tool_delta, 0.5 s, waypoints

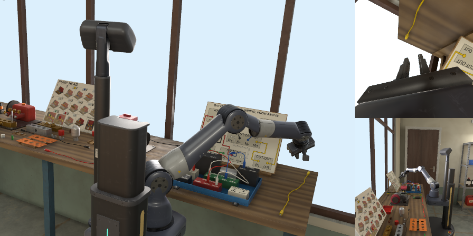R 616 551 1519, 32 70 64, -87 48 -9, 25. Base. Camera 674, 2 26 96, 100 -7 0

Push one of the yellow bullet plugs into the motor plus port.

R526470598513486579500 B500500500
